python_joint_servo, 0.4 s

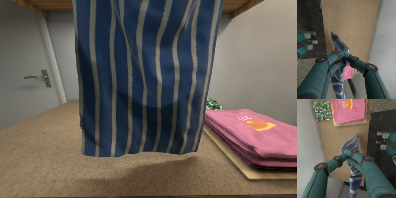R joints 132 59 -76 82 111 -106 -124, 447 -145 1339, 31 -1 -95, -95 0 -31, 0, tips 0 -6 144, 12 2 147, -12 7 144. L joints 140 59 -88 82 -62 100 54, 444 134 1341, 31 0 -95, 95 0 31, 0, tips 0 7 145, 12 -7 146, -12 -6 146. Torso joints 488. Base. Head 0 17. Camera 202 0 1092, 95 0 -30, 0 -100 0
right.servo_j([2.310, 1.029, -1.321, 1.438, 1.946, -1.843, -2.168])
right.gripper.move(0.000)
right.move_thumb(0.000, -0.006, 0.144)
right.move_index(0.012, 0.002, 0.147)
right.move_middle(-0.012, 0.007, 0.144)
left.servo_j([2.445, 1.023, -1.528, 1.432, -1.083, 1.737, 0.945])
left.gripper.move(0.000)
left.move_thumb(0.000, 0.007, 0.145)
left.move_index(0.012, -0.007, 0.146)
left.move_middle(-0.012, -0.006, 0.146)
torso.move(0.488)
base.move(0.000, 0.000, 0.000)
head.move(0.001, 0.302)

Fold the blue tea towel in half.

right.servo_j([2.308, 1.022, -1.321, 1.428, 1.942, -1.842, -2.172])
right.move_thumb(0.000, 0.005, 0.138)
right.move_index(0.012, -0.011, 0.141)
right.move_middle(-0.012, 0.004, 0.143)
left.servo_j([2.443, 1.020, -1.529, 1.423, -1.085, 1.737, 0.938])
left.move_thumb(0.000, -0.009, 0.137)
left.move_index(0.012, 0.004, 0.142)
left.move_middle(-0.012, 0.006, 0.141)
head.move(0.000, 0.303)
